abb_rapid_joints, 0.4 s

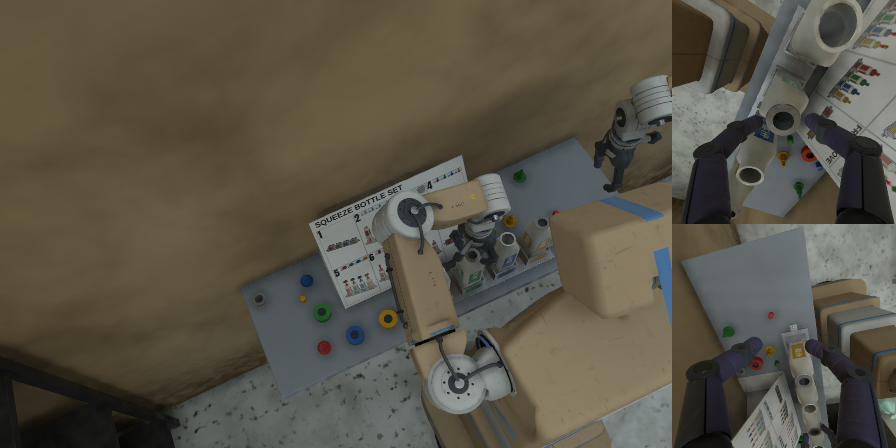R joints 125 43 -121 122 -71 17 1, 334 -297 1060, 0 0 -100, -97 26 0, 45, tips 0 -31 146, 0 30 147. L joints 103 -4 -111 97 -67 9 41, 322 44 969, 0 0 -100, 87 50 0, 44, tips 0 31 146, 0 -30 147. Torso joints 581. Base. Camera -113 416 2286, 45 -7 -89, -40 -91 -13
T_ROB_R: MoveAbsJ [125.0,42.9,-121.4,122.4,-71.3,17.2,0.5], vmax, fine, tool0;
T_ROB_R: g_MoveTo 44.6;
T_ROB_R: Set_thumb [0.0,-30.9,146.2];
T_ROB_R: Set_index [0.0,30.2,146.9];
T_ROB_L: MoveAbsJ [102.5,-4.2,-111.1,97.5,-66.9,9.3,41.3], vmax, fine, tool0;
T_ROB_L: g_MoveTo 44.2;
T_ROB_L: Set_thumb [0.0,30.5,146.0];
T_ROB_L: Set_index [0.0,-30.2,146.9];
Set_torso [581.1];
Set_base [0.0,0.0,0.0];

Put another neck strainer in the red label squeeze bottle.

T_ROB_R: g_MoveTo 44.2;
T_ROB_R: Set_thumb [0.0,-31.0,146.2];
T_ROB_R: Set_index [0.0,30.3,146.8];
T_ROB_L: MoveAbsJ [103.6,-3.8,-110.2,98.2,-67.5,10.2,41.7], vmax, fine, tool0;
T_ROB_L: g_MoveTo 44.4;
T_ROB_L: Set_thumb [0.0,30.6,145.9];
T_ROB_L: Set_index [0.0,-30.1,146.8];
